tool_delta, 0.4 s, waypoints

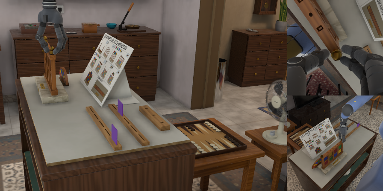R -398 348 1553, 0 100 0, 97 0 -24, 26, tips 0 -25 177, 15 24 178, -15 24 178. Base. Camera 610, 1 34 94, 100 -4 0

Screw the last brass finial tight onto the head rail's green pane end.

R499500499500500455487t500508500i500491500m500498500 B500500500
